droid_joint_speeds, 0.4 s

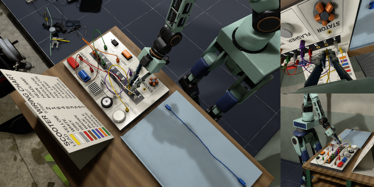R joints 43 39 22 131 -23 -24 -12, 543 -113 84, 66 8 -74, -12 99 0, 13. Torso joints 402. Base. Camera 729 269 945, -21 -35 -91, -87 50 1

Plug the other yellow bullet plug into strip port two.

[-0.03, 0.04, -0.03, -0.01, 0.02, -0.03, -0.02, 1.00, 0.000, 0.000, 0.000, 0.000]
